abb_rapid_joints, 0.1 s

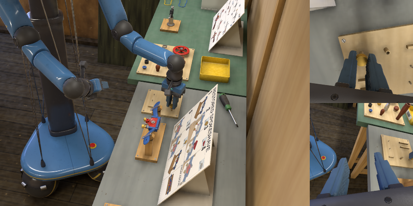R joints -22 45 42 52 -110 42, 496 131 196, -62 55 -56, 37 84 41, 46. L joints 27 24 69 0 -93 102, 529 447 48, 1 0 -100, -78 -63 0, 20. Torso joints 791. Base. Camera 1702 -115 1157, -70 29 -65, 34 94 4
T_ROB_R: MoveAbsJ [-22.1,45.0,42.2,51.9,-110.1,42.4], vmax, fine, tool0;
T_ROB_R: g_MoveTo 45.5;
T_ROB_L: MoveAbsJ [27.3,24.5,68.9,0.3,-93.1,101.7], vmax, fine, tool0;
T_ROB_L: g_MoveTo 19.7;
Set_torso [790.7];
Set_base [0.0,0.0,0.0];

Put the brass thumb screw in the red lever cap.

T_ROB_R: MoveAbsJ [-22.1,44.9,42.4,51.9,-110.1,42.4], vmax, fine, tool0;
T_ROB_L: MoveAbsJ [27.4,24.4,71.8,0.3,-96.0,101.6], vmax, fine, tool0;
T_ROB_L: g_MoveTo 13.2;
